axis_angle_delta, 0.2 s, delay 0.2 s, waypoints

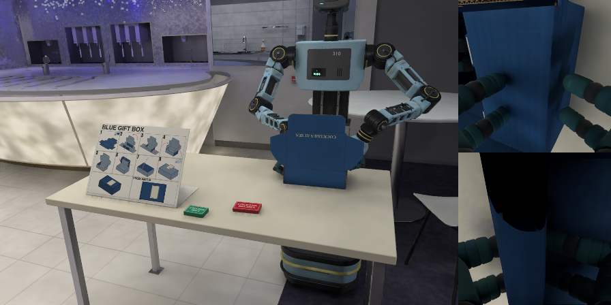R 441 -114 -3, 1 -2 -100, -2 100 -2, 4, tips 19 -11 109, 19 10 108, -19 10 109, -19 -10 109. L 437 110 75, 0 -51 -86, -2 86 -51, 47, tips 19 32 115, 19 -32 115, -19 -31 115, -19 32 115. Base. Camera 1901 186 612, -88 -35 -32, -35 94 -4

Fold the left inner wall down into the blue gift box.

right position: -0.1 -0.1 -1.1; rotation: -0.30 0.95 -0.05 0.4; gripper: 0.0; thumb: 0.0 0.4 -0.3; index: 0.0 -0.5 -0.3; middle: 0.0 -0.6 -0.4; ring: 0.0 0.6 -0.4
left position: 0.2 -0.6 -2.3; rotation: 1.00 0.02 0.00 20.9; gripper: 4.8; thumb: 0.0 0.0 0.0; index: 0.0 -0.1 0.0; middle: 0.0 -0.1 0.1; ring: 0.0 0.0 0.0
base: 0.0 0.1 0.0
